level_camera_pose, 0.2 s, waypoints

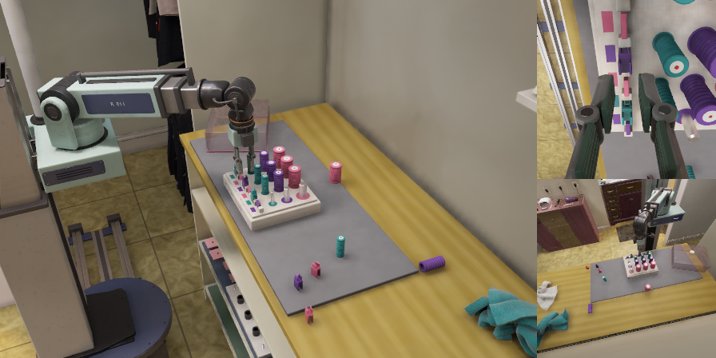R -94 859 1309, 0 100 0, 93 0 38, 21. Base. Camera 1854, -2 57 82, 100 3 0
R476715577500600500593500538021 B500500500

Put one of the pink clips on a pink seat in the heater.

R483710566500600500591500542021
